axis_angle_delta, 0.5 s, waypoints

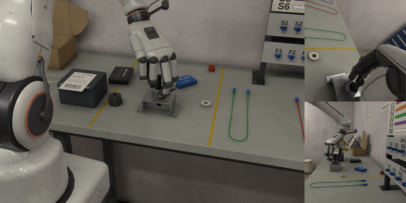R 549 -92 937, 0 1 -100, -64 -77 -1, 39, tips 21 36 177, 34 96 178, 9 96 177, -14 58 94, -30 56 84. Camera -302 -379 1418, 81 29 -51, 34 -94 0

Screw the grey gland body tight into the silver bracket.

position: -0.2 0.0 0.0; rotation: -0.01 0.00 1.00 51.6; gripper: 2.9; thumb: 0.0 0.6 0.0; index: 0.0 -0.5 0.0; middle: 0.0 -0.4 0.0; ring: 0.0 0.0 0.0; little: 0.0 0.1 0.0
